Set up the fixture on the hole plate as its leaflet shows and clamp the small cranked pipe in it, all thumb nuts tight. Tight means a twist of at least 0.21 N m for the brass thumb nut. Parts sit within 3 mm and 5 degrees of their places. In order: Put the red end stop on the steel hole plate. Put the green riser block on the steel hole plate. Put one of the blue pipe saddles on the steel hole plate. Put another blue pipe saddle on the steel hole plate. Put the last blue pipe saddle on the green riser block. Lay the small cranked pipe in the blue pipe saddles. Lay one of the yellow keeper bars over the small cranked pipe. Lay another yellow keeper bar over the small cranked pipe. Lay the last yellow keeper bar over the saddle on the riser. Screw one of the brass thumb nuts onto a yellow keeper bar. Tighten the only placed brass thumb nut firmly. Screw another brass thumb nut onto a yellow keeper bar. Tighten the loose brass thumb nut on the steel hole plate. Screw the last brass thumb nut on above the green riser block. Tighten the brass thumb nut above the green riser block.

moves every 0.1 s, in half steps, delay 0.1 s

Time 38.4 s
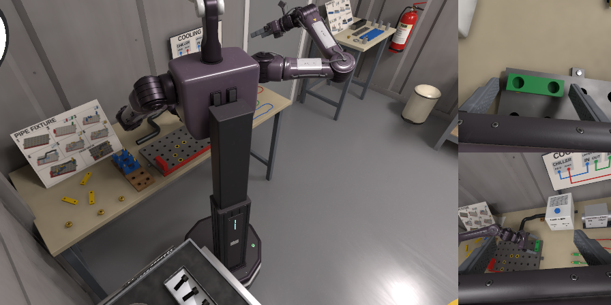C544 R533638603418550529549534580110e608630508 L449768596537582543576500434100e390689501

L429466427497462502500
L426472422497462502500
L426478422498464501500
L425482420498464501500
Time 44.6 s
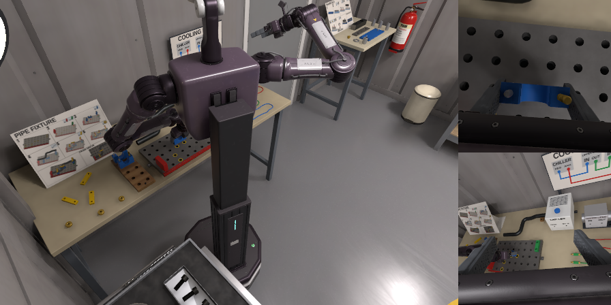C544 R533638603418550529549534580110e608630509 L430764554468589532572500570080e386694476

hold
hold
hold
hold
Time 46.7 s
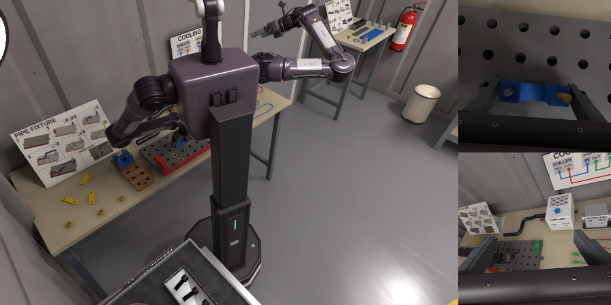C544 R533638603418550529549533580110e608630509 L430770554468589532571500570099e385693479

L499486498500510500500
L502462499500524500500
L502436499500534500500
L503418501500536500500
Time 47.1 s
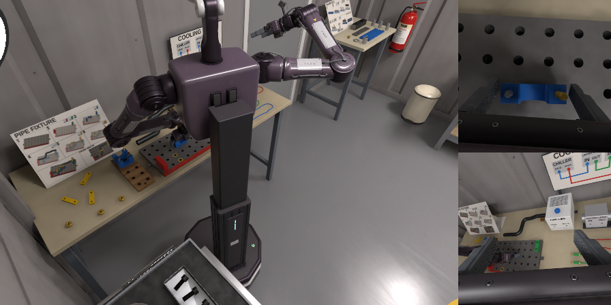C544 R533638603418550529549534580110e608630509 L430764555472589536579500561100e382691476

L489420498500536500500
L462436493500536500500
L438456488500538500460e459458448
L422478481500538500460e438426447
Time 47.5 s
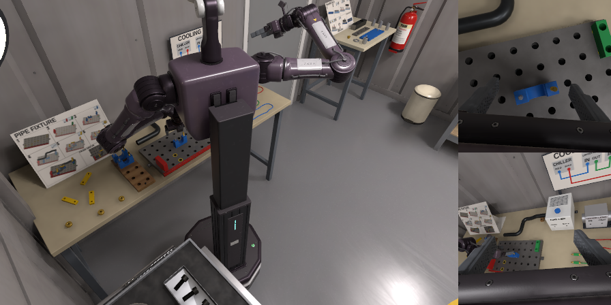C544 R533638603418550529549534580110e608630509 L425748554484589542593500536100e377687465

L413490475500536500460
L412494471500536500500
L416496466502536499460
L419498462502536499464
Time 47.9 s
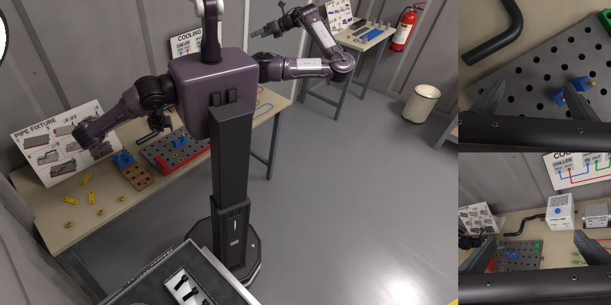C544 R533638603418550529549533580110e608630509 L409746550495589545599500511076e367671456

L420498456500536500500
L422500452500538500500
L425504446500538500500
L427504442500536500500
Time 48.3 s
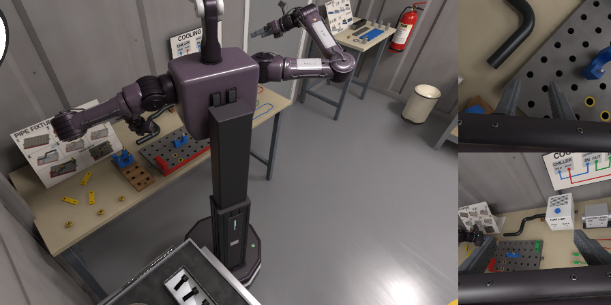C544 R533638602418550529549533580110e608630509 L391746541507589545599500483040e362652445

L431506440502536499500
L435508435502536499500
L440512432500536500500
L440514429500538500500
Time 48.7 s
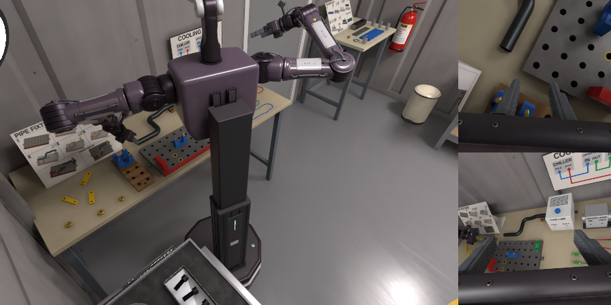C544 R533638602418550529549533580110e608630509 L373748526521589541588501453040e362637439

L451520434499538498500
L466524451500536500500
L483520470500528500500
L494510487
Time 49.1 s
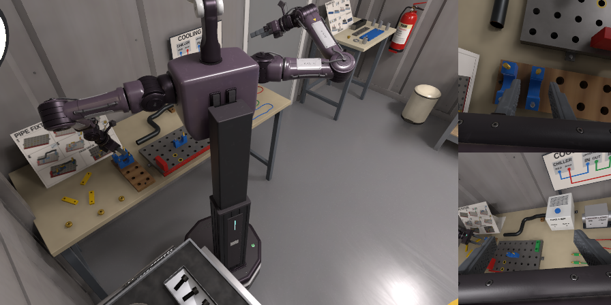C544 R533638602419550529549533580110e608630509 L363753513532589533572500430040e362638440

hold
hold
hold
L501498497
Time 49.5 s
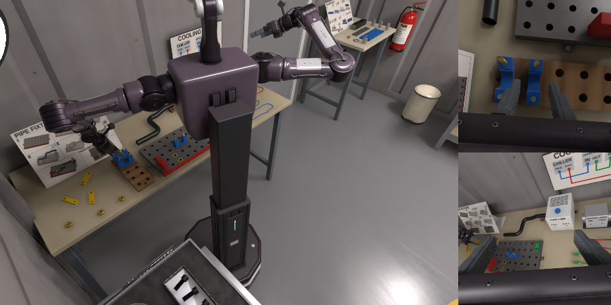C544 R533638603419550529549533580110e608630509 L363753513533589532570500428040e362639440

L501498497
hold
hold
L502518499
L502542499
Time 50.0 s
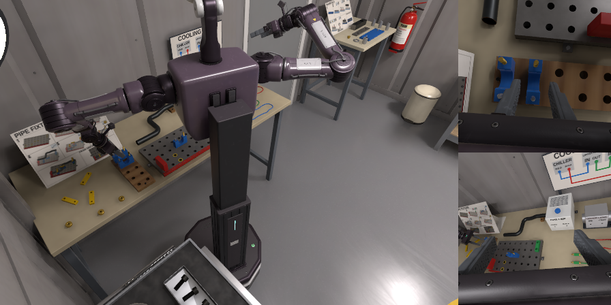C544 R533638602419550529549533580110e608630509 L363754513533589532570500428040e362640440

L502560496500502500500
L501566497
L502552499
L502532499
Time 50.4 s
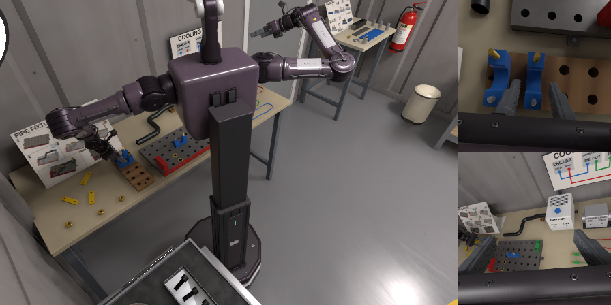C544 R533638602419550529549533580110e608630509 L363767512534589531569499428040e363651443

L501520497
L501516497
L501510497
L502502499
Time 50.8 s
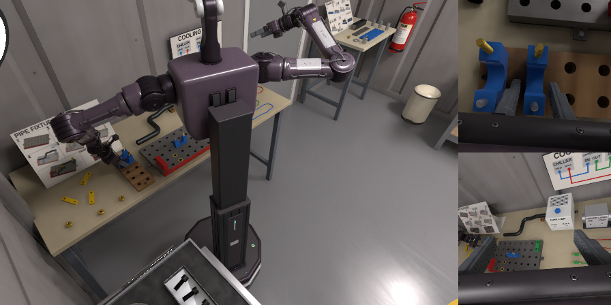C544 R533638602419550529549533580110e608630509 L363771512533589531569500428040e363654444

hold
L502498499500500500475
hold
hold
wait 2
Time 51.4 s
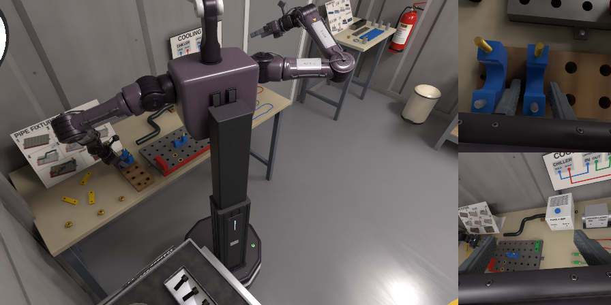C544 R533638602419550529549533580110e608630509 L363772512533589531569500428039e363654444

hold
hold
hold
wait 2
L501476497
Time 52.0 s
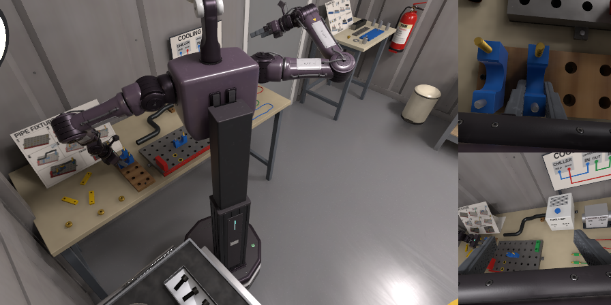C544 R533638602419550529549533580110e608630509 L363772512533589531569500428024e363654444

L502450499500496500500
L506436506500484500500
L518434513500470500500
L537444521500464500500
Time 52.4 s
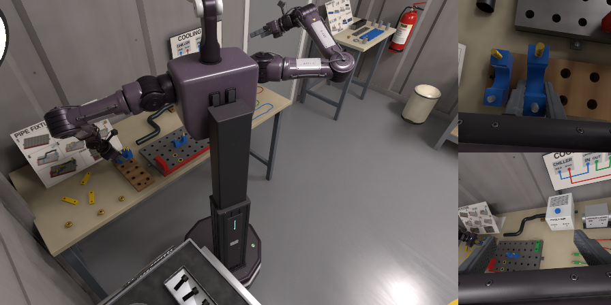C544 R532638602419550529549533580110e608630509 L364760514528589535578500437024e362642440

L553458528502464499500
L560470531502464499500
L561478528500464500500
L563484524500464500500
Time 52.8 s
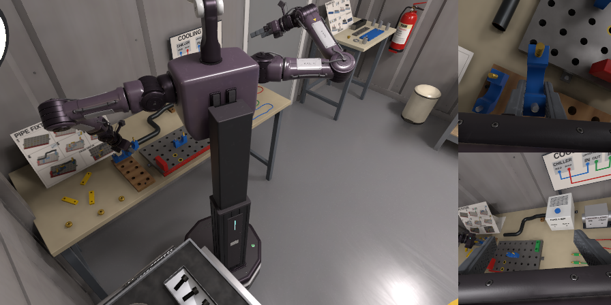C544 R533638603419550529549533580110e608630509 L377753520517589541592500462024e362637439

L566486522502464499500
L568490518502464499500
L571494514502464499500
L571498511500464500500
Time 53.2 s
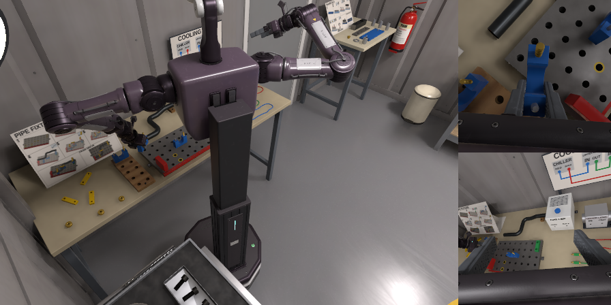C544 R533638602419550529549533580110e608630509 L392751525505589545599500489024e362642439

L570500510500464500500
L569502508503464501500
L569504504501464502500
L569508501500464500500
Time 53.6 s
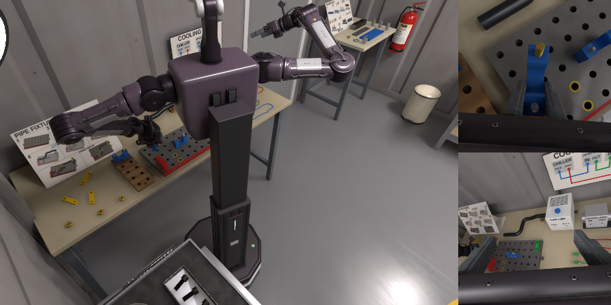C544 R533638603419550529549533580110e608630509 L406752527494589545599500514024e364652441

L568510499502464499500
L562512496502468499500e531580523
L555514493500472500500e525572546
L549518495500472500500e521568574
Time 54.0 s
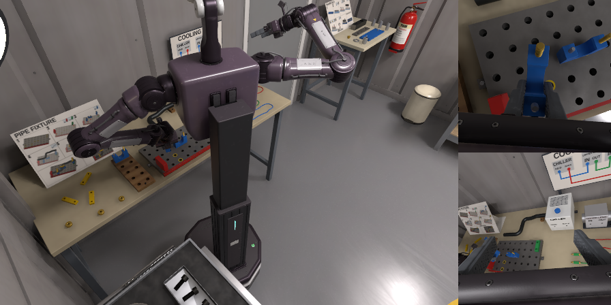C544 R533638602419550529549533580110e608630509 L420755527483589542592499539024e370671444

L545524493500472500500e528568599
L542528492501472502500
L533532493501470502500
L520538494501466502500e535534596
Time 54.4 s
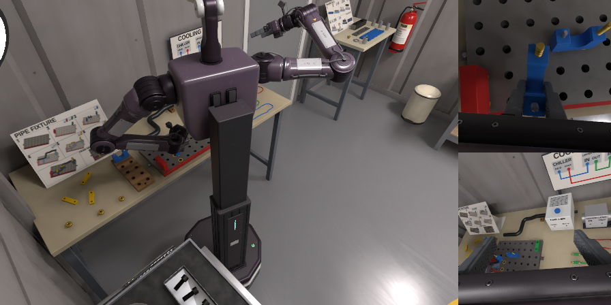C544 R533638603419550529549534580110e608630509 L431762525473589536579500561024e378688470

L510528496501476502500e521518558
Le506506520
L498498497500498500500
L496498498
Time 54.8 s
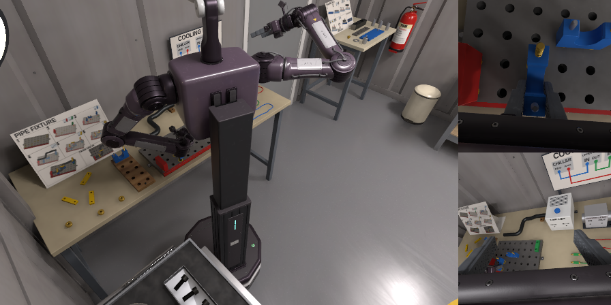C544 R533638603418550529549533580110e608630509 L433765525469589533572500569024e381690477

hold
hold
hold
hold
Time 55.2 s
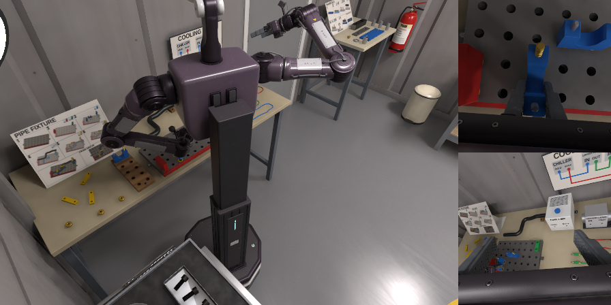C544 R533638603418550529549534580110e608630509 L433765525469589533572500569024e381690476

hold
L498500497
hold
hold
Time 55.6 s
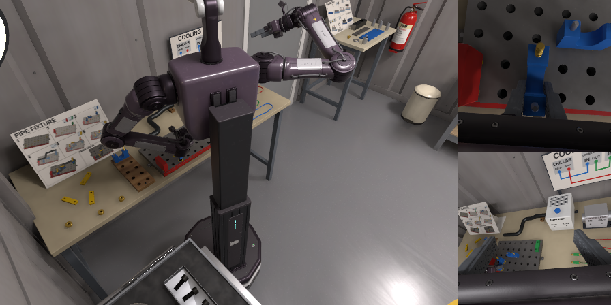C544 R533638603418550529549533580110e608630509 L433766525469589533572500569024e381690476

hold
L496502498
L496506498
L498510497
L499512498
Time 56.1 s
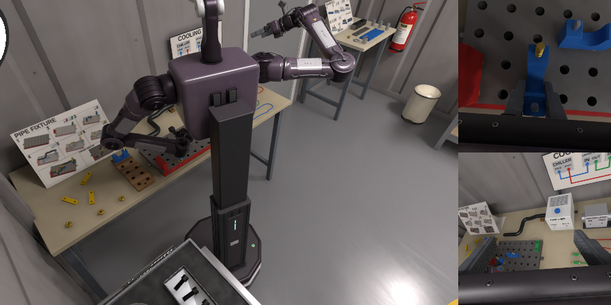C544 R533638603418550529549534580110e608630509 L432767525469589532572500569024e382691473

L499514498
L499514498
L499512498
L499510498
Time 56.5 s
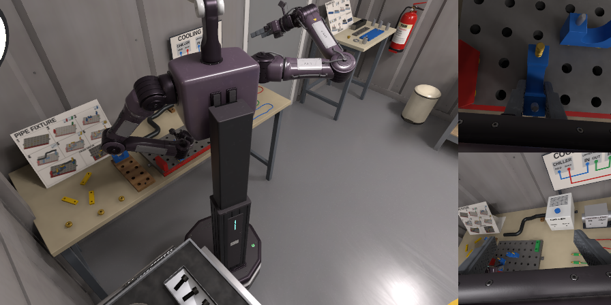C544 R533638603418550529549533580110e608630509 L432770525468589533572500569024e383693468

hold
hold
hold
L496504498500500500516
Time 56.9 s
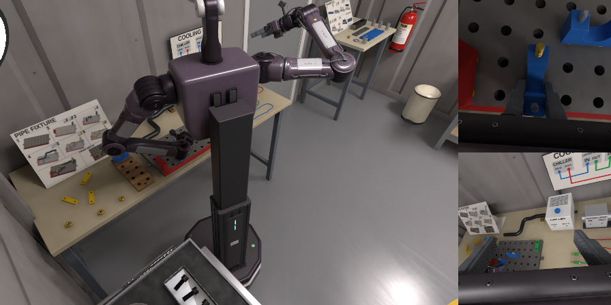C544 R533638603418550529549533580110e608630509 L432771525468589533572500569024e384693468

hold
hold
hold
hold
L499502498
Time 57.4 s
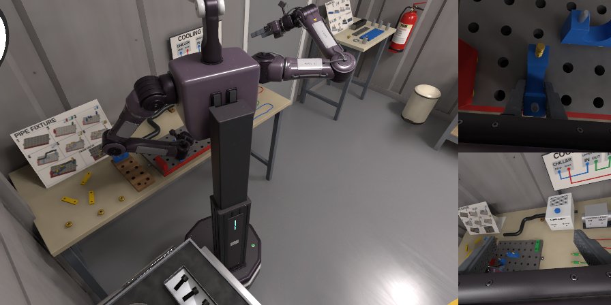C544 R533638603418550529549534580110e608630509 L432771525468589533572500569039e384693468

L502494496500502500500
L503472498500516500500
L501450502503530501500
L492432503504536502500
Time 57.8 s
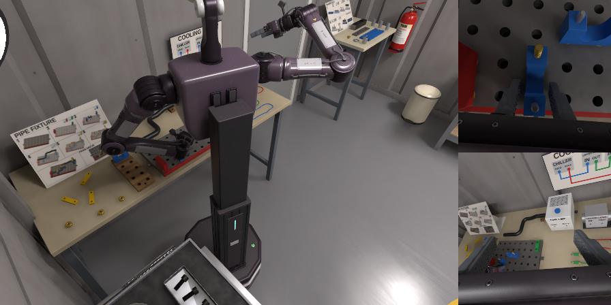C544 R533638603418550529549534580110e608630509 L432767525471589535578500563040e379689469

L479422504504536502500
L465436508503532501500
L456454509503528501500e463430391
L449466506503526501500e474424400
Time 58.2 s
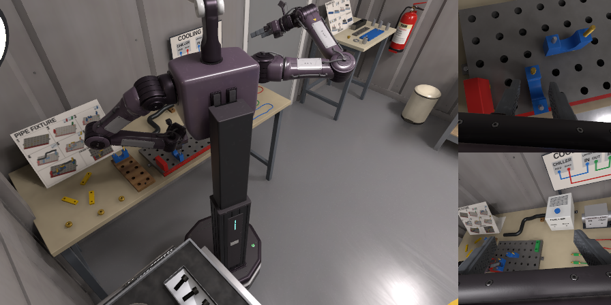C544 R533638603418550529549534580110e608630509 L428754527479588543590500543040e371679461

L444472505503528501500e474414429
L441478504503528501500
L434484504502530499500
L423484506502532499500
